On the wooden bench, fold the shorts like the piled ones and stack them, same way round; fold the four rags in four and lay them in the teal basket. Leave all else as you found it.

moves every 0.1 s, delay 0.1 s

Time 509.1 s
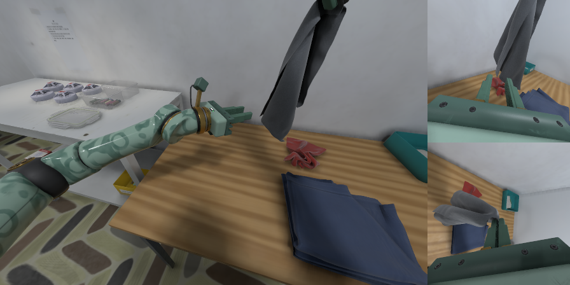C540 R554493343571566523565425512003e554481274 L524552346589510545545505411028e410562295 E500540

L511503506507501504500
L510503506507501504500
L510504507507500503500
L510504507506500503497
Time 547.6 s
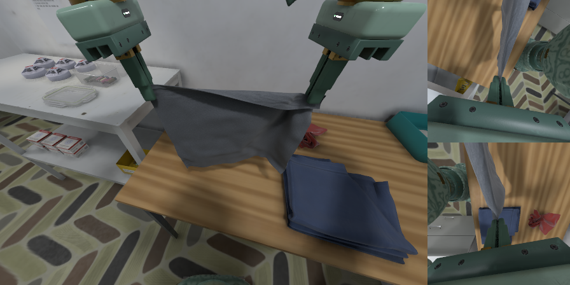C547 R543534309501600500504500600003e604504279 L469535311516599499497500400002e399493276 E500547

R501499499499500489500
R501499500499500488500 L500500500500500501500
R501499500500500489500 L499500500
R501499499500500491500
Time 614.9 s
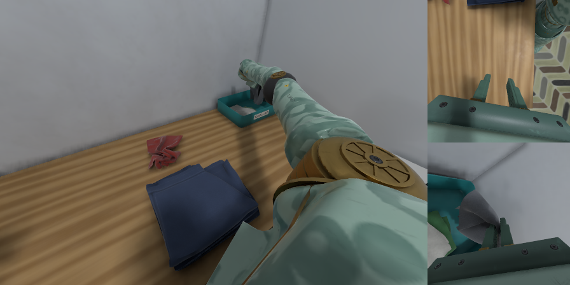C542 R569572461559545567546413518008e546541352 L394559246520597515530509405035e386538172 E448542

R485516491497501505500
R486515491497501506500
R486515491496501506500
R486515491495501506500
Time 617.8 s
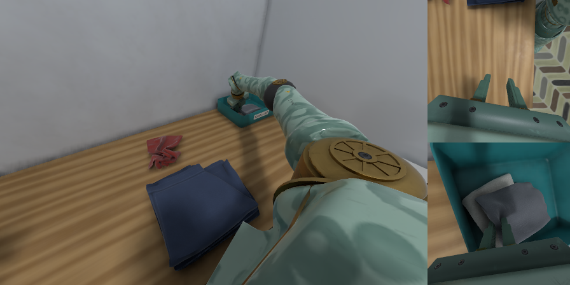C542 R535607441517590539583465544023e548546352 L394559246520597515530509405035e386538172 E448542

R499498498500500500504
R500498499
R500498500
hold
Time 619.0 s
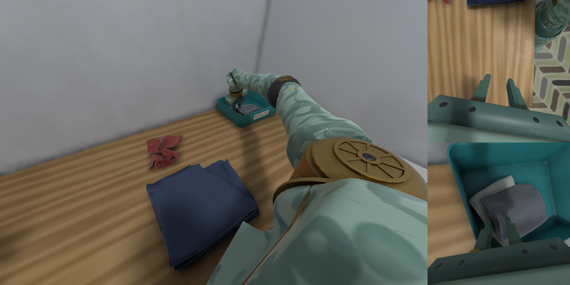C542 R532603439518590539582465544027e550543351 L394559246520597515530509405035e386538172 E448542

R492484493501501498500
R494483494
R497482496500500499503
R499481497499500498500
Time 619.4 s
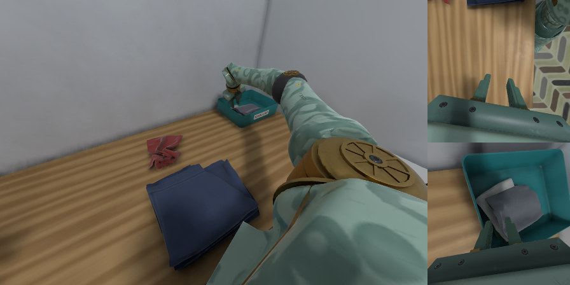C542 R529596437520590540582463543028e552540351 L394559246521597515530509405035e386538172 E448542

R500481498499500498500
R501481499499499498500
R502481499498499498500
R503481499498499498500
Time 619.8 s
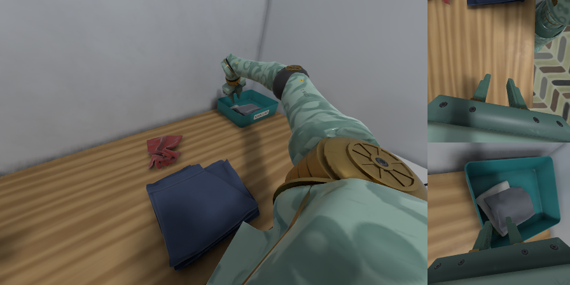C542 R529588436522590538581461545030e552537351 L394559246520597515530509405035e386538172 E448542

R503480499498499498500
R503480500498500498500
R504480501498500498503
R505479501
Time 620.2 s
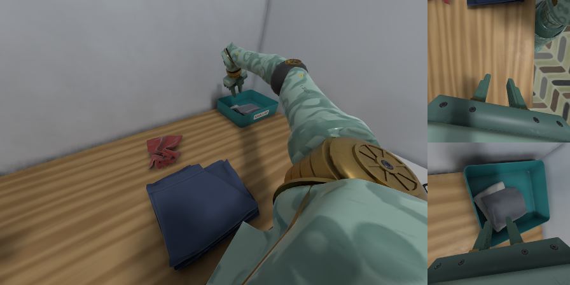C542 R530579436524590536579461547030e550533351 L394559246520597515530509405035e386538172 E448542

R506479501499499498500
R506483501
R504488501499500499500
R503494500
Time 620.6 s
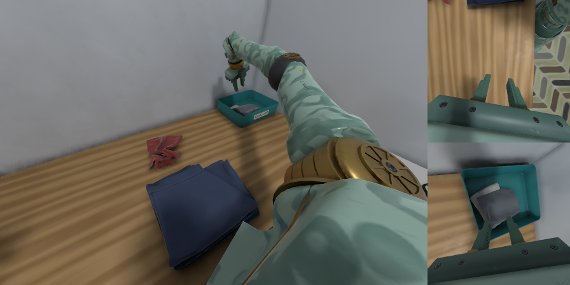C542 R532571437525590534578460548033e547530351 L394559246520597515530509405035e386538172 E448542

hold
hold
hold
R493499495499500501500
R484500489498500502503
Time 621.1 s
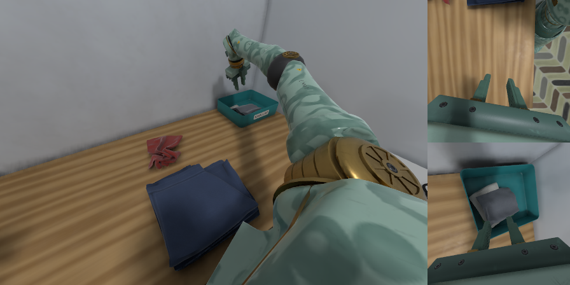C542 R533571437525591534578460548033e546529351 L394559246520597515530509405035e386538172 E448542

R474500483497500503500
R467501479496500505500
R464501477495500505500
R464501476495500505503
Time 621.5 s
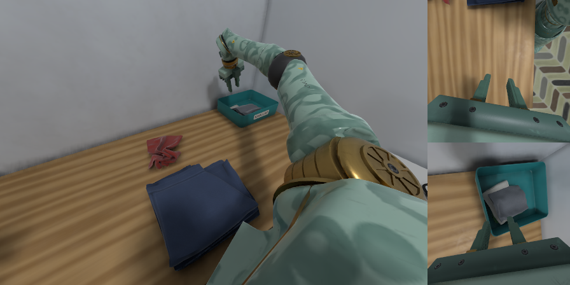C542 R522571430521593530580466550036e547528351 L394559246520597515530509405035e386538172 E448542

R463501476495500506500
R464501476495500506500
R464501476496500505500
R464502476497500505500
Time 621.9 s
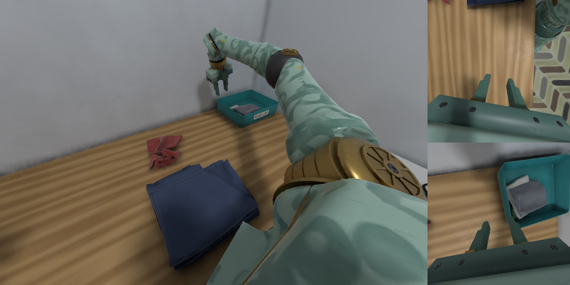C542 R504571419513596523582477552039e543527351 L394559246520597515530509405035e386538172 E448542

R464503476498500505500
R465504476498500504503e491498500
R465504476498500504500
R464504476498500505500
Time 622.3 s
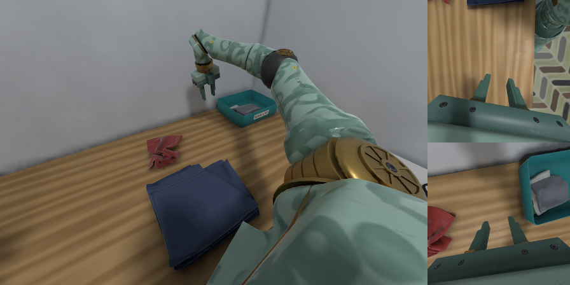C542 R490573410508598520583482553042e541527351 L394559246520597515530509405035e386538172 E448542

R465506476499500505500
R465506476499500504500
R465507476498500504500
R466507476498500504503
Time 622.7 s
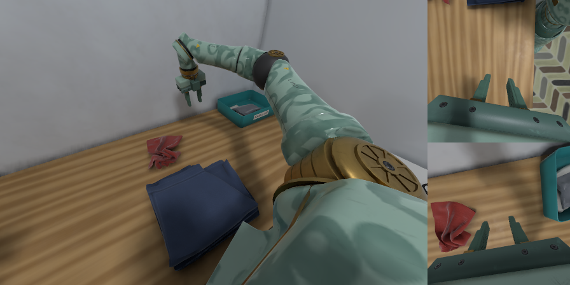C542 R474575399502598518584489553042e535529351 L394560246520597515530509405035e386538172 E448542

R465508475499500505500
R465509475499501505500
R466509475499500504500
R467509477499500504500
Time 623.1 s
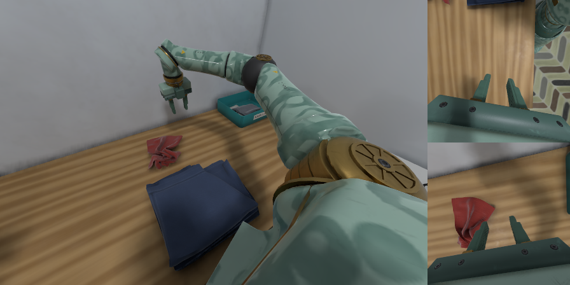C542 R459579389496599516585495552045e528531351 L394560246520597515530509405035e386538172 E448542

R473507481499500504500
R481505486499500503500
R491503492
hold
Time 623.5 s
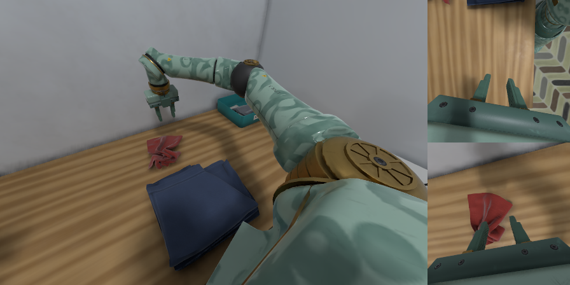C542 R447583380491598515585500552045e521533350 L394560246520597515530509405035e386538172 E448542

hold
R500499500
R500499500
R500500500
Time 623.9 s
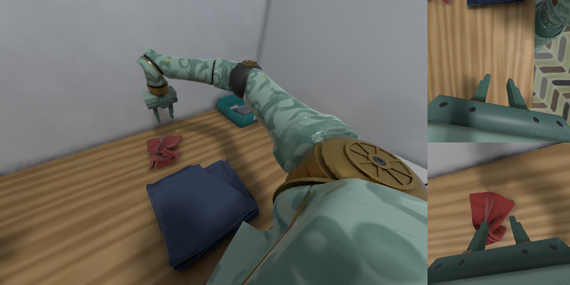C542 R446583380491598515585500552045e521534350 L394560246520597515530509405035e386538172 E448542

R496502501501501501500
R489504501502501501500
R482508502503502501500
R479512503504502502500
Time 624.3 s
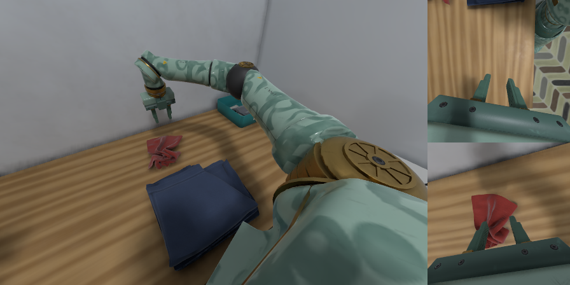C542 R443585380490598517586500551045e519534350 L394560246520597515530509405035e386538172 E448542

R478514504505502503500
R478514504504503503500
R479515504504503503500
R481516504505503503500
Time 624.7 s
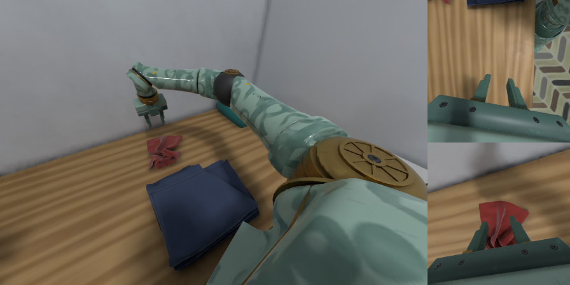C542 R433591382488597523588500547045e510538347 L394560246520597515530509405035e386538172 E448542

R482517504504502502500
R483518504503502502500
R484520504503503502500
R486520504503503501500
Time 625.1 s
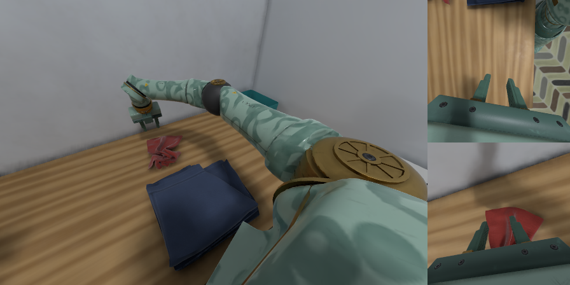C542 R425601384486595529590500543045e500544342 L394560246520597515530509405035e386538172 E448542

R488517503502502501500
R491512502502501501500
R497506501
hold
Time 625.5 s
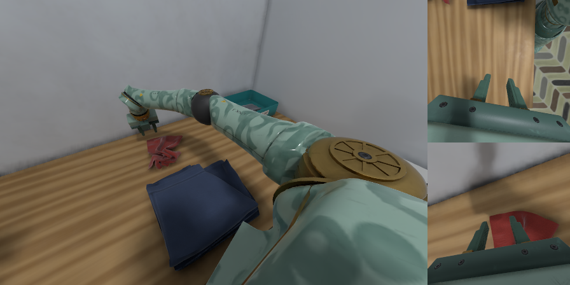C542 R421607385486594531591500542045e495548338 L394560246520597515530509405035e386538172 E448542

R501499500
hold
R500499500
hold
R500504500
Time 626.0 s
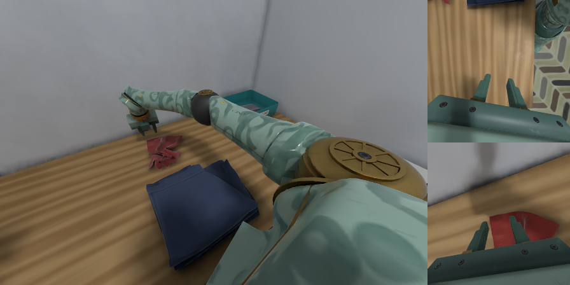C542 R421607385486594531591500542045e494548338 L394560246521597515530509405035e386538172 E448542

R500512500
R499518499
R499519499
R500515500
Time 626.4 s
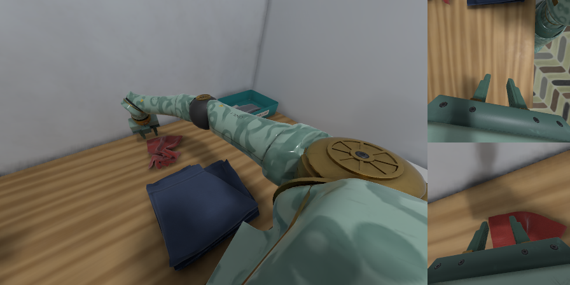C542 R420613385486594531591500542045e493551337 L394560246520597515530509405035e386538172 E448542

R500507500
hold
hold
hold
